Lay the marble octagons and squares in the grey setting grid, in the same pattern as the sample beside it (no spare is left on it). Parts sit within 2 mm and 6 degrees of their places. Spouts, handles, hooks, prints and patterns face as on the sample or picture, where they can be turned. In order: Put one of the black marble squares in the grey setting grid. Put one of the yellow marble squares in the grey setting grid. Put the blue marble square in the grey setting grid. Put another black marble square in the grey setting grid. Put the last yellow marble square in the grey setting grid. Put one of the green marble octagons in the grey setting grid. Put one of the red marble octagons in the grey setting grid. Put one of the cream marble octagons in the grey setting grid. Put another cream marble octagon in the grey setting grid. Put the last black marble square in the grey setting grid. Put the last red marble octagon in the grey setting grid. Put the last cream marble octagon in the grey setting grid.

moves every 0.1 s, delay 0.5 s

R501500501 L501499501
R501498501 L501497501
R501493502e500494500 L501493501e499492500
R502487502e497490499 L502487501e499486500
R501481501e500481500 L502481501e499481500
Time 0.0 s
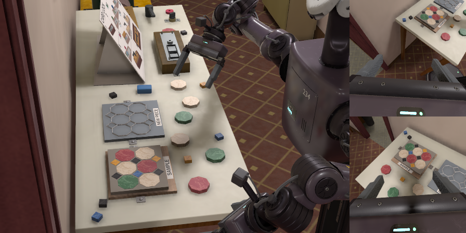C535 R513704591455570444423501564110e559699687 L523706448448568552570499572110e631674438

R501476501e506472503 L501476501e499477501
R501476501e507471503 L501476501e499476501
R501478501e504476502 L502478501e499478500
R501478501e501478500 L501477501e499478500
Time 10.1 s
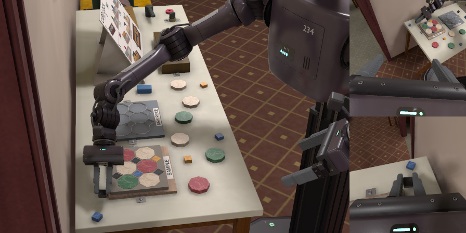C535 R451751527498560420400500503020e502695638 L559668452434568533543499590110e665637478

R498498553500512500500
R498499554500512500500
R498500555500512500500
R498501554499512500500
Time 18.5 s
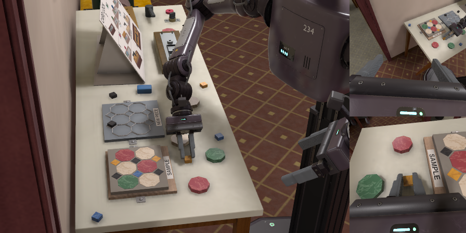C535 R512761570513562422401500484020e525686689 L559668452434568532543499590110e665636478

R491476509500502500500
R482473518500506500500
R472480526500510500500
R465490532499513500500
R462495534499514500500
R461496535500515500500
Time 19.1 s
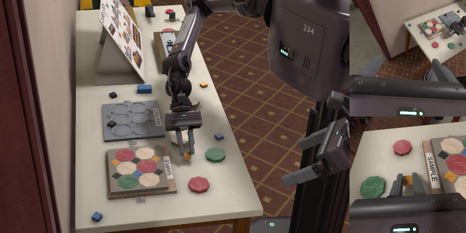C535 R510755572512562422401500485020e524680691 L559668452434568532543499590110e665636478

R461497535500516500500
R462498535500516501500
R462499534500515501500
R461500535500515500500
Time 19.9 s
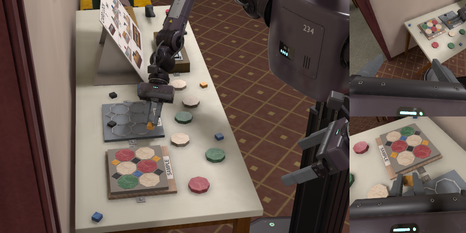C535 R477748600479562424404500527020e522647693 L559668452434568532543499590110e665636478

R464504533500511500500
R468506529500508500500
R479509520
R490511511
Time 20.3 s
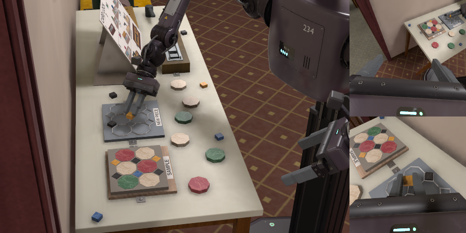C535 R460749615461562431413500549020e523646693 L559668452434568532543499590110e665636478

hold
R501501501
hold
hold
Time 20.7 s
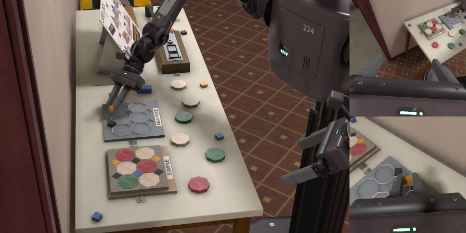C535 R446752628454562436419501559020e523651694 L559668452434568532543499590110e665636478

hold
hold
R501499500
R502499499
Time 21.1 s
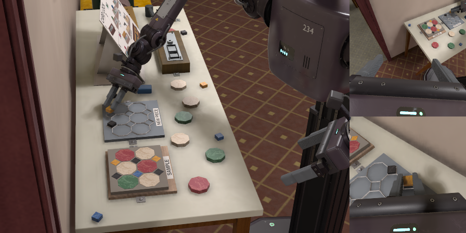C535 R445754629454562437419500559020e523653694 L559668452434568532543499590110e665636478

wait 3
R501503501
R501507501
R501508501
R501506501
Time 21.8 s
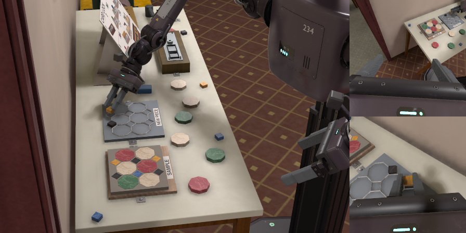C535 R446754628454562437419500559020e523653694 L559668452434568532543499590110e665636478

R501505501500501500500
R501503500
R501501500
hold
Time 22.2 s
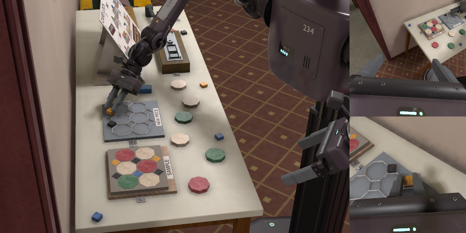C535 R446757628454562436419500559020e523655694 L559668452434568532543499590110e665636478

hold
R501499501500500500510
R501499501500500500509
hold
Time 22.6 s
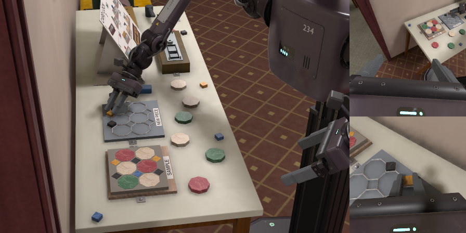C535 R445758628453562437420500560020e523657695 L559668452434568532543499590110e665636478

hold
hold
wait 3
R501491499
R501483496500500501505
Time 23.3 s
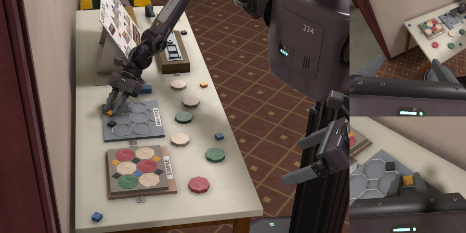C535 R445758628453562437420500560029e523657695 L559668452434568532543499590110e665636478

R501480481
R502481464500499500500
R502486453500498500500
R502493447500498500500
R502496446500498500500
R502496447500498500500
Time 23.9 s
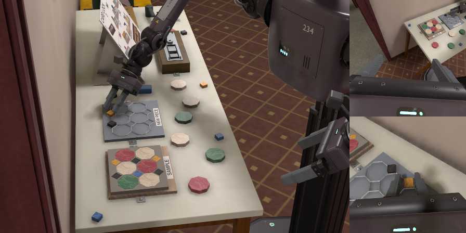C535 R445754627453562437420500560029e523653694 L559668452434568532543499590110e665636478

R503496448500498500500
R503496447500497500500
R502496446500497500500
R503497446500498500500
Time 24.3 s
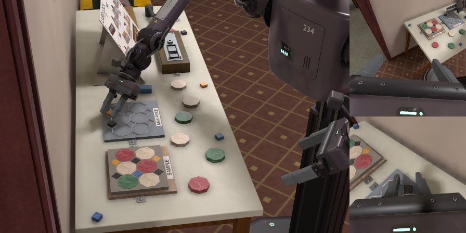C535 R446749605454562436418500558034e523667694 L559668452434568532543499590110e665636478

R503499447500498500500
R502500447500498500500
R502501447500498500500
R502502448500497500500
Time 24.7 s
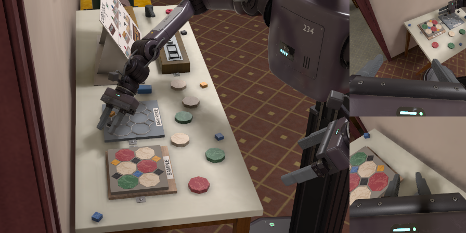C535 R446748581457562434416500555034e519687684 L559668452434568532543499590110e665636478

R502502448
R503502448499498500500
R503502447499498500500
R502503448500498500500
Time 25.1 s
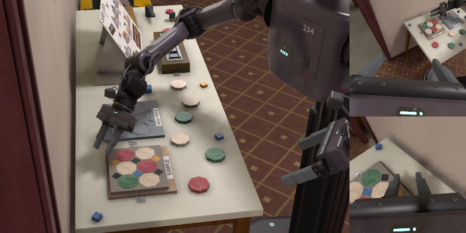C535 R447748556459562433414500552034e514699666 L559668452434568532543499590110e665636478

R501505451
R501507457
R502511472
R501512488
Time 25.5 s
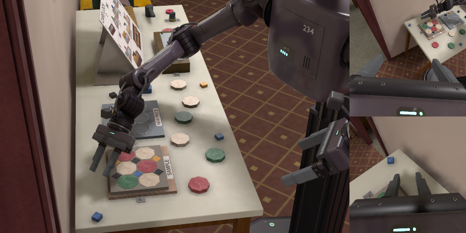C535 R447749532462562431413500548034e510704645 L559668452434568532543499590110e665636478

R500508498
hold
R501499502500499500500
hold
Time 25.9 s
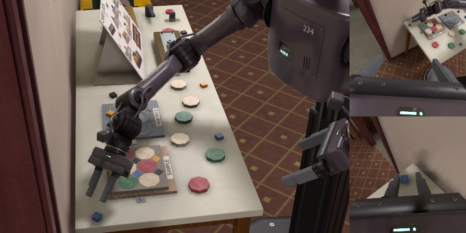C535 R448752510463562431412500547034e509704626 L559668452434568532543499590110e665637478

R500499501
R500500501
R500504502
R500509502
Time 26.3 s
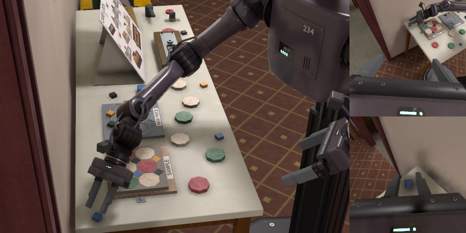C535 R448756508463562431412500547034e509704624 L559668452434568532543499590110e665637478

R501511502
R501509501
R500506502
R500503501
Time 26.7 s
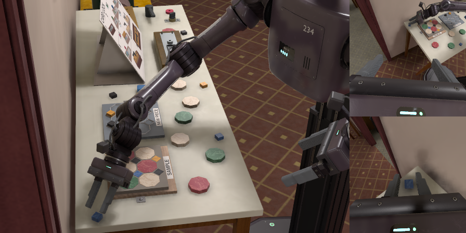C535 R448756508463562431411500546034e509704624 L559668452434568532543499590110e665637478

R501502501
hold
R501499502
R500498502499500500465
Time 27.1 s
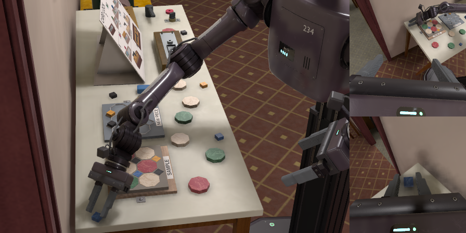C535 R448761508464562431411500547034e510705623 L559668452434568532543499590110e665637478

hold
hold
hold
hold
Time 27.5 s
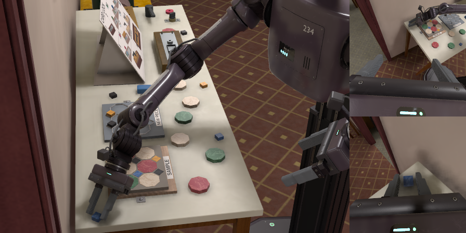C535 R448761508464562431411500546034e510705622 L559668452434568532543499590110e665637478

hold
hold
hold
hold
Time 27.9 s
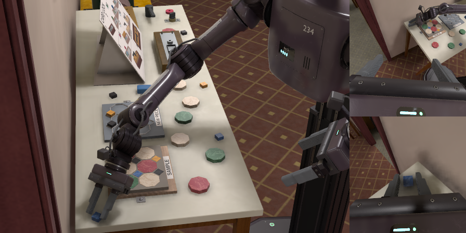C535 R448761508464562430411500546028e510705623 L559668452434568532543499590110e665637478

hold
R500499502
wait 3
R501491502
R501483504
R502476513500501500500e498500514
R504473525
R506480539500501500500
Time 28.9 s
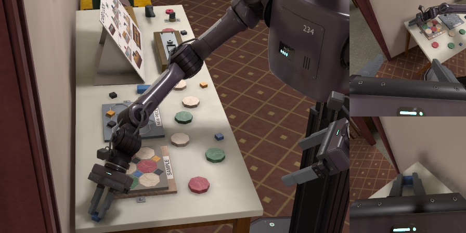C535 R448761508464562430411500547020e510705623 L559668452434568532543499590110e665637478

R507490547500501500500
R507495550500502500500
R507497551500502500500
R507497551500502500500
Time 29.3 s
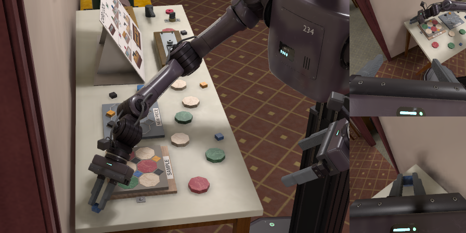C535 R449752514463562431412500548020e509705631 L559668452434568533543499590110e665637478

R508497551500502500500
R507497551500502500500
R507498550499502500500
R507499550499502500500e514479539
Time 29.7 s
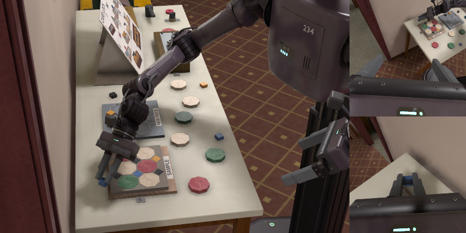C535 R452749535460562432413500550020e511704652 L559668452434568533543499590110e665637478

R506500551500503500500
R507502551500503500500
R507503550500502500500
R507502550500502500500
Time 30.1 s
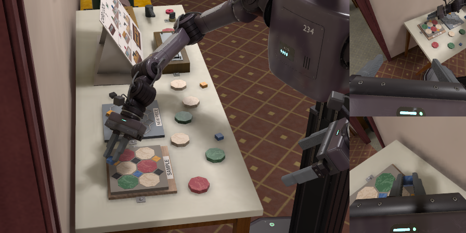C535 R455748558458562433415500553020e516696673 L559668452434568533543499590110e665636478

R507502550500502500500
R507502550500502500500
R508503550500502500500
R507505547
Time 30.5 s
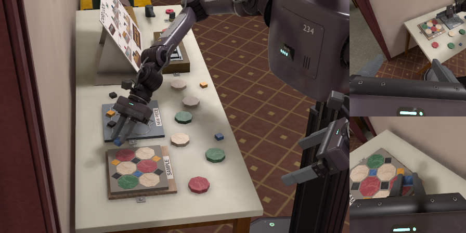C535 R458748580456562435417500556020e522680689 L559668452434568532543499590110e665636478

R506506541
R504508528500501500500
R502510515
R501507507
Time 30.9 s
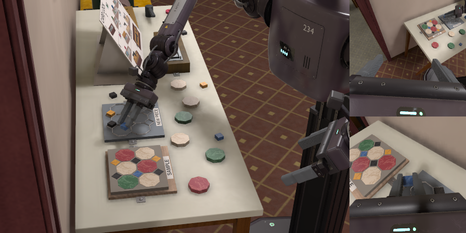C535 R461750602454562436419500559020e522655694 L559668452434568532543499590110e665636478

R501502502
hold
hold
hold
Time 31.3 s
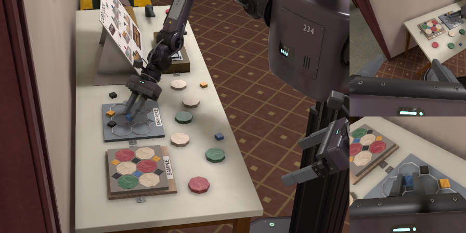C535 R463753615453562437420500559020e522648693 L559668452434568532543499590110e665636478

hold
hold
R501500500
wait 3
R501503500
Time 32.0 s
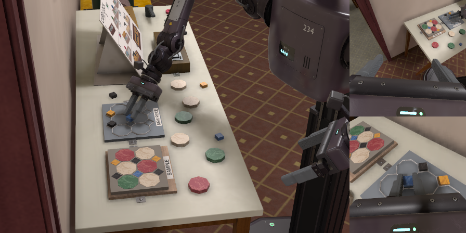C535 R463754615453562437420500560020e522648693 L559668452434568532543499590110e665636478

R500507500
R500508501
R501507501
R502505501
R501503501
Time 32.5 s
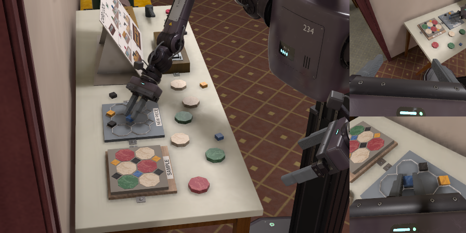C535 R463755615453562437420500560020e522650693 L559668452434568532543499590110e665636478

R501501501
hold
hold
R501500501500500501510
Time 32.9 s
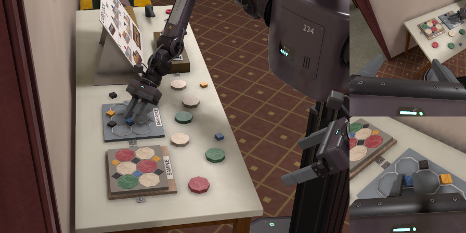C535 R463758615453562437420500560020e522653694 L559668452434568532543499590110e665636478

R501500501499500501509
hold
hold
hold
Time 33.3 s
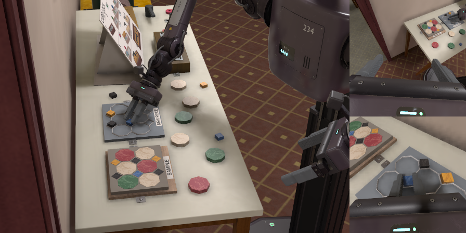C535 R463759615453562437420500560020e522654694 L559668452434568532543499590110e665636478

R500499500
hold
hold
hold
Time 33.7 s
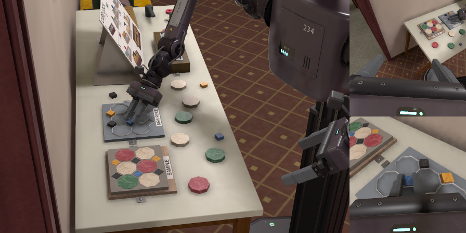C535 R463759615453561436420500560029e523654694 L559668452434568532543499590110e665636478

R501491501
R500484502500501500505
R497482509500507500500
R495484515500513500500
R494488516500516500500
R494493515500517500500
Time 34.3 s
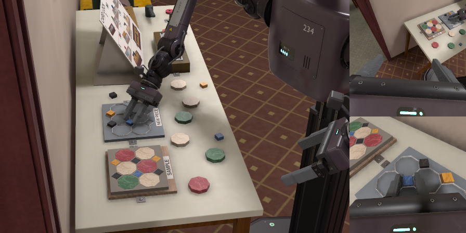C535 R463759615453561436420500560029e522653694 L559668452434568532543499590110e665636478

R494497515500517500500
R494498515500517500500
R495499515500518500500
R495499515500518500500
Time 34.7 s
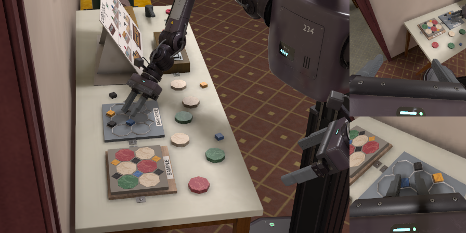C535 R461751620445561444429500570031e522644692 L559668452434568532543499590110e665636478

R495498515500518500500
R495498515500517501500
R495499515500517501500
R495499515500518500500
